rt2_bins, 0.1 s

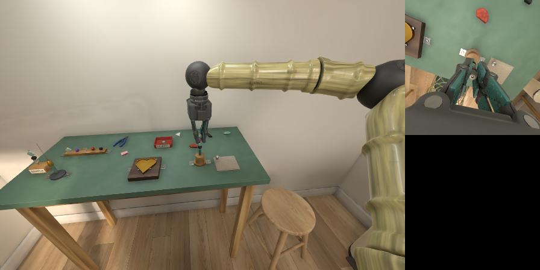R 656 -76 140, 0 0 -100, 8 -100 0, 13. Camera 139 -13 468, 84 -12 -53, -14 -99 0

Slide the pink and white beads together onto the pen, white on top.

0 128 128 126 128 128 128 234
